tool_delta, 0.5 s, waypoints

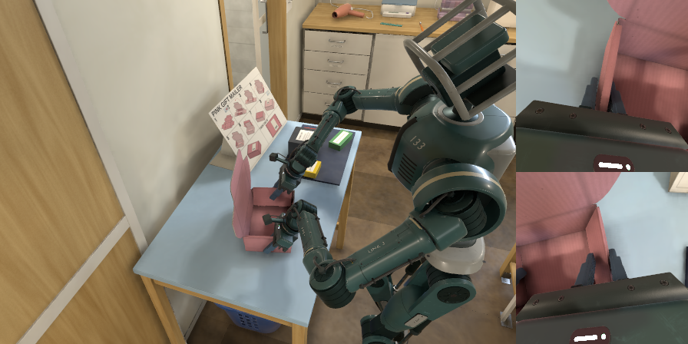R -1 961 997, -54 84 6, 10 -1 99, 26. L -28 997 783, -56 83 6, 10 0 99, 18. Base. Camera 1019, -4 65 76, 100 6 0

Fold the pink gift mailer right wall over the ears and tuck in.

R501500502500500500499 L491492511519503513514 B500500500
